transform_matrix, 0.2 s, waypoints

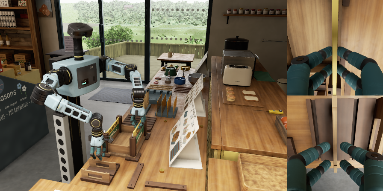R 464 -338 874, 0 0 -100, 25 -97 0, 15, tips 19 -16 131, 19 16 131, -19 16 131, -19 -16 131. L 537 -31 944, -2 -1 -100, 97 26 -2, 1, tips 19 8 130, 19 -9 131, -19 -9 131, -19 8 131. Base. Camera 1259 -1248 1676, -46 82 -35, 87 49 0
right matrix: 0.967 0.253 0.002 0.464 0.253 -0.967 0.001 -0.338 0.002 0.000 -1.000 0.874; gripper: 0.015; thumb: 0.019 -0.016 0.131; index: 0.019 0.016 0.131; middle: -0.019 0.016 0.131; ring: -0.019 -0.016 0.131
left matrix: -0.255 0.967 -0.022 0.537 0.967 0.255 -0.006 -0.031 0.000 -0.023 -1.000 0.944; gripper: 0.001; thumb: 0.019 0.008 0.130; index: 0.019 -0.009 0.131; middle: -0.019 -0.009 0.131; ring: -0.019 0.008 0.131
base: 0.000 0.000 0.000

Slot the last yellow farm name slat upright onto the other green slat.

right ring: -0.019 -0.015 0.131
left matrix: -0.255 0.967 -0.023 0.537 0.967 0.255 -0.008 -0.031 -0.001 -0.024 -1.000 0.935; gripper: 0.000; thumb: 0.019 -0.011 0.120; index: 0.019 0.024 0.108; middle: -0.019 0.024 0.107; ring: -0.019 -0.024 0.108
